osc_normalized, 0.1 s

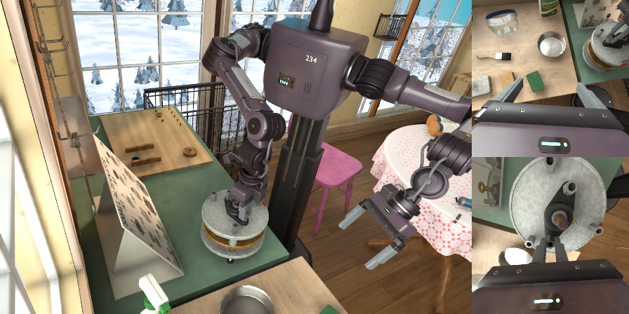R 510 97 170, 0 0 -100, -100 5 0, 16. L 492 394 258, 43 -36 -83, -64 -77 0, 110. Base. Camera 1116 415 836, -70 -43 -57, -59 80 11

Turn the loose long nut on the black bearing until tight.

[0.000, 0.000, 0.000, -0.012, 0.004, -0.351, 1.00, 0.000, 0.000, 0.000, 0.000, 0.000, 0.000, -1.00, 0.000, 0.000, 0.000]
